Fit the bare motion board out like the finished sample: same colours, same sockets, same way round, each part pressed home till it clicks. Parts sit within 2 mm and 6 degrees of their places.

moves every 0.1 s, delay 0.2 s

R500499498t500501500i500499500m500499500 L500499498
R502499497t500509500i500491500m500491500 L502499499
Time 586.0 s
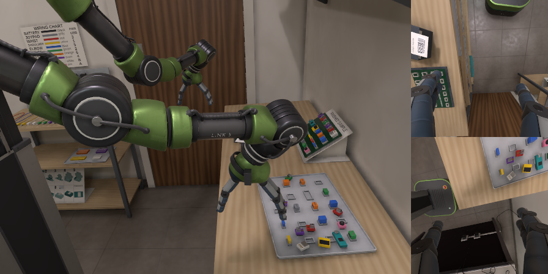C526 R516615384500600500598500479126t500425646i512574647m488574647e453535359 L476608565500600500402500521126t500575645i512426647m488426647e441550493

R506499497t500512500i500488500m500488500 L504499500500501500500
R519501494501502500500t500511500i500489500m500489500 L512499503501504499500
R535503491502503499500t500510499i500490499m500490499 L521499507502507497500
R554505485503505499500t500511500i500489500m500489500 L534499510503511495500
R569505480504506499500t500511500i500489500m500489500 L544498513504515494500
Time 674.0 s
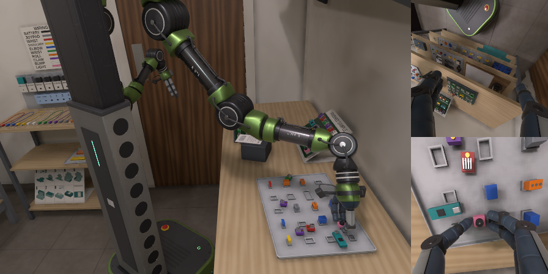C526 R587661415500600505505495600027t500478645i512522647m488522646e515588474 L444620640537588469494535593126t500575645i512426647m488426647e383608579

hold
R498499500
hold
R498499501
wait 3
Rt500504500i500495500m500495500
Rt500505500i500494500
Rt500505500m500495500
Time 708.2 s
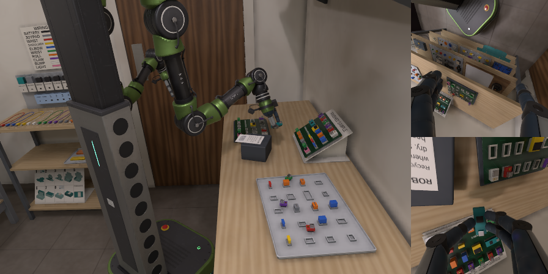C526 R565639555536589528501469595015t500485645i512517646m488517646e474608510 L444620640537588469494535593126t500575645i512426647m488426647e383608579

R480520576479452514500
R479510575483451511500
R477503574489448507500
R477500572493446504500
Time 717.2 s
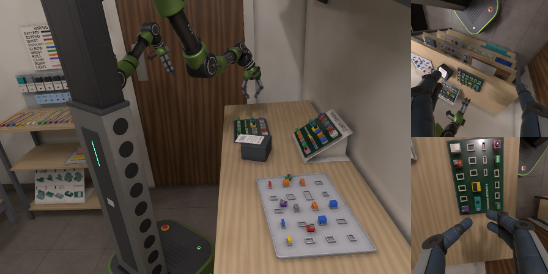C526 R548624617495600498400495507024t500479645i512520647m488520646e489563545 L444588640537588469494536593126t500575645i512426647m488426647e383576578

R499503468501517500500
R500506450501526500500
R500508436500533500500
R500509425500539501500
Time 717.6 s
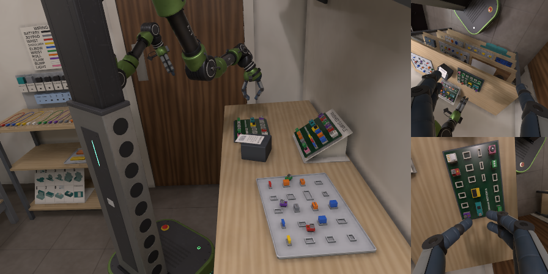C526 R548625610495600499402495521024t500479645i512520647m488520646e488565542 L444588640537588469494536593126t500575645i512426647m488426647e383576578

R499510421500542501500
R499511419500543501500
R499511418500544500500
R499511418500543500500
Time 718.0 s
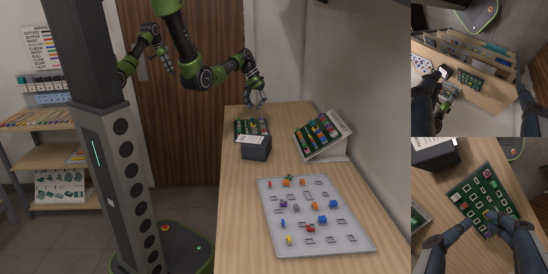C526 R547629585494600503422494562024t500479645i512520647m488520646e484571528 L444588640537588469494536593126t500575645i512426647m488426647e383576578

R499511418501543499500
R499510418502542498500
R498508417503541497500
R498505418504540496500
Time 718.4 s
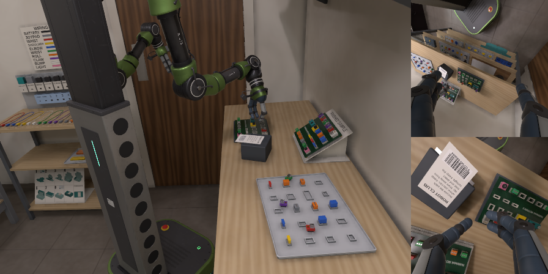C526 R547633557497600507463492593024t500479645i512520647m488520646e477574515 L444588640537588469494536593126t500575645i512426647m488426647e383576578

R497503418504540495500
R498503419504541495500
R498506419503542495500
R499513419502543497500
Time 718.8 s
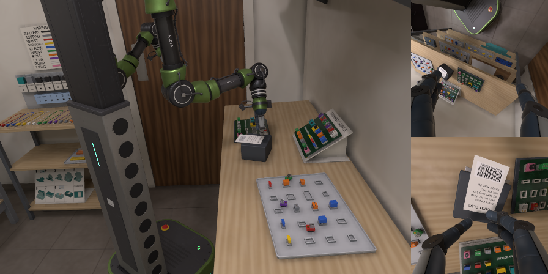C526 R546634528507599512511488599024t500479645i512520647m488520646e467576505 L444588640537588469494535593126t500575645i512426647m488426647e383576579

R499519419502543498500
R499520419502544499500
R499518419501544499500
R499514418501545499500
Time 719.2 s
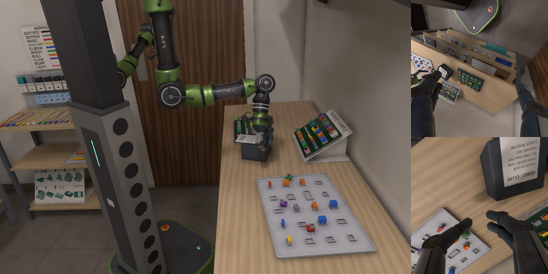C526 R545639501516598510558483580024t500479645i512520647m488520646e461576504 L444588640537588469494536593126t500575645i512426647m488426647e383576579

R500512419501545498500
R499511419501545498500
R499511419500544498500
R499511418501545498500
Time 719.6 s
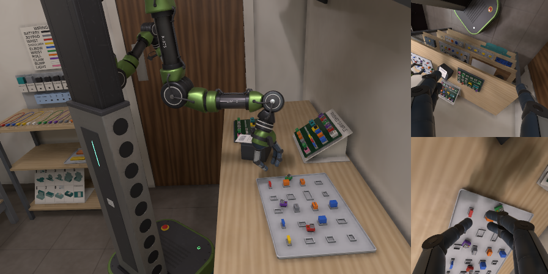C526 R545644473521598502590480538024t500479645i512520647m488520646e467576504 L444588640537588469494535593126t500575645i512426647m488426647e383576579

R500510419501545499500
R500509421502545500500
R500507425503542502500
R499504436504536503500
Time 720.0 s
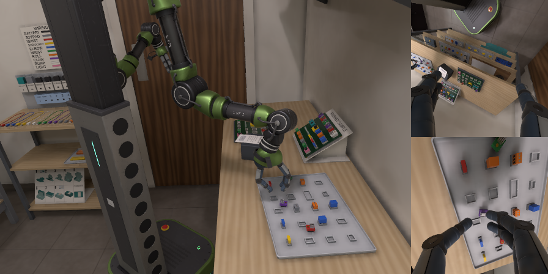C526 R545649444521597493597478486024t500479645i512520647m488520646e478574496 L444588640537588469494536593126t500575645i512426647m488426647e383576579

R499502449505529504500
R499502468505519505500
R499503482505511506500
R499503493504505505500
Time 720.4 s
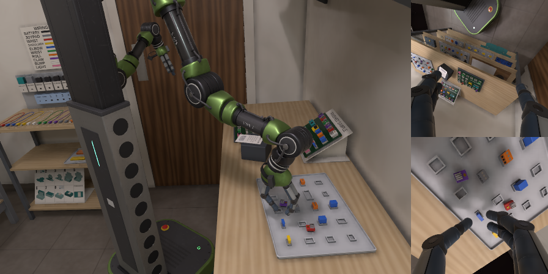C526 R544651423514599491583484446024t500479645i512520647m488520646e492568479 L444588640537588469494535593126t500575645i512426647m488426647e383576579

hold
hold
hold
hold
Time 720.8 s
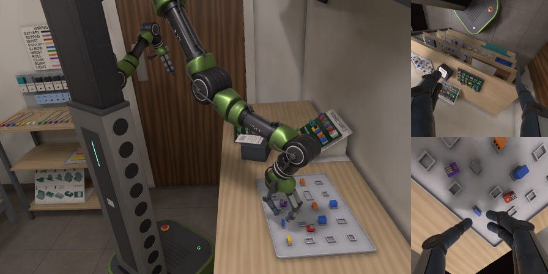C526 R544652420508600494579490440024t500479645i512520647m488520646e498563471 L444588640537588469494535593126t500575645i512426647m488426647e383576579

hold
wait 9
R498506500t500504500i500496500m500496500
R497514500t500505500i500495500m500495500
R497519499t500505500i500495500
